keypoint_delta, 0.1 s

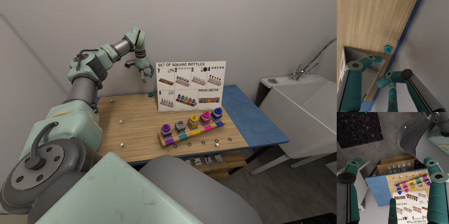R 327 121 2, 0 100 0, -84 0 54, 142, tips 0 -82 147, 71 41 147, -71 41 147. L -153 390 675, -1 99 16, -86 -9 50, 48, tips 0 -25 111, 31 -18 147, -31 -18 146. Base. Head 32 47. Camera 559, 0 73 68, 100 0 0

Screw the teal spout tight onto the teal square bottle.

R500500500500500500500500500i500500500 L500501500496500503504501499t500498496i500500500m500500500 B500500500
